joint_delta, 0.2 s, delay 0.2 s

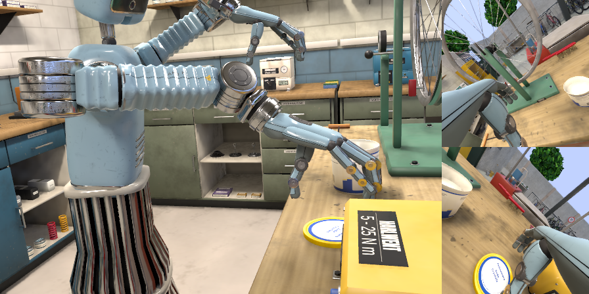R joints -7 95 9 111 55 -51 51, 509 -481 79, -4 -7 -100, 95 -30 -2, 104, tips 16 29 126, 25 149 127, 6 149 127, -11 150 122, -28 152 106. L joints 120 45 -68 112 74 -97 92, 493 -47 299, 0 0 -100, -100 0 0, 108, tips 16 -23 126, 25 -155 127, 6 -155 127, -11 -156 122, -28 -156 103. Torso joints 349. Camera 320 -1152 331, 1 97 -23, 100 -3 -9

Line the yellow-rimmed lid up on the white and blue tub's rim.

R545470431497448510525499t500499501i500500499m500500500r500500500l500500500 L500500500499501500499500
